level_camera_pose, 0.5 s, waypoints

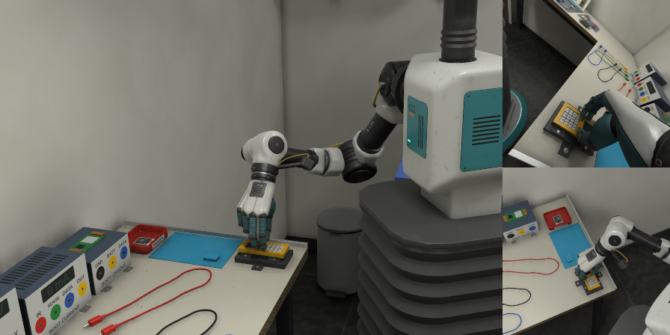R 0 635 1234, 0 100 0, -35 0 -94, 24, tips 16 29 124, 23 67 125, 6 67 125, -10 40 66, -21 39 59. Base. Camera 1545, -2 34 94, 100 5 0
R500659559500600500465500406024t500500500i500500500m500500500r500500500l500500500 B500500500

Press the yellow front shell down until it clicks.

R500661559500600500465500406025t499498501i500500501m500500501l500500501
